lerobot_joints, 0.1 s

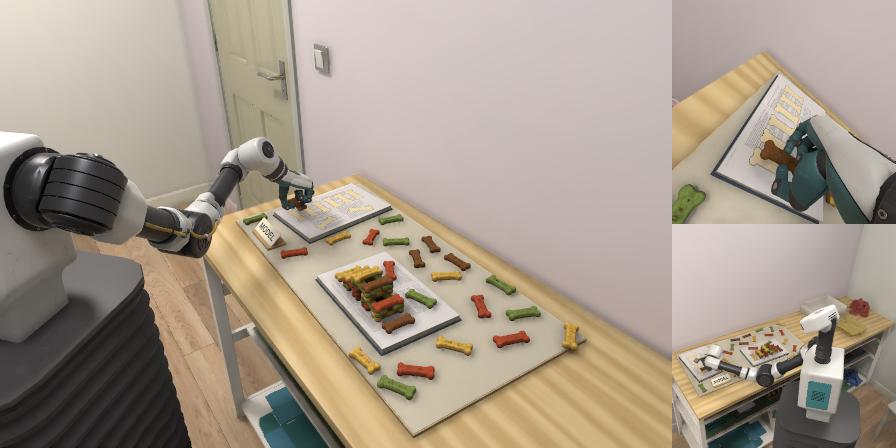R joints 47 -7 58 -31 -74 44, 665 -234 50, 0 -1 -100, 78 -63 0, 7, tips 17 31 106, 18 62 107, 6 44 65, -10 42 58, -22 41 52. Torso joints 320. Base. Camera -491 -749 734, 81 29 -51, 31 -95 -5
{"j1.pos": 46.5, "j2.pos": -6.7, "j3.pos": 57.6, "j4.pos": -30.7, "j5.pos": -73.9, "j6.pos": 43.8, "grip.pos": 7, "thumb_x.pos": 17.0, "thumb_y.pos": 31.0, "thumb_z.pos": 106.2, "index_x.pos": 18.0, "index_y.pos": 61.6, "index_z.pos": 107.0, "middle_x.pos": 6.2, "middle_y.pos": 44.3, "middle_z.pos": 64.8, "ring_x.pos": -10.5, "ring_y.pos": 42.4, "ring_z.pos": 57.5, "little_x.pos": -21.8, "little_y.pos": 41.2, "little_z.pos": 51.9, "t1.pos": 319.8, "forward.pos": 0.0, "left.pos": 0.0, "turn_left.pos": 0.0}

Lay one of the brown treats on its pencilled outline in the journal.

{"j1.pos": 46.1, "j2.pos": -6.8, "j3.pos": 57.2, "j4.pos": -31.0, "j5.pos": -73.2, "j6.pos": 44.3, "grip.pos": 3, "thumb_x.pos": 16.5, "thumb_y.pos": 32.3, "thumb_z.pos": 105.1, "index_x.pos": 18.9, "index_y.pos": 56.9, "index_z.pos": 104.7, "middle_x.pos": 6.2, "middle_y.pos": 44.4, "middle_z.pos": 64.8, "ring_x.pos": -10.7, "ring_y.pos": 42.6, "ring_z.pos": 57.5, "little_x.pos": -21.4, "little_y.pos": 41.3, "little_z.pos": 51.8, "t1.pos": 319.8, "forward.pos": 0.0, "left.pos": 0.0, "turn_left.pos": 0.0}
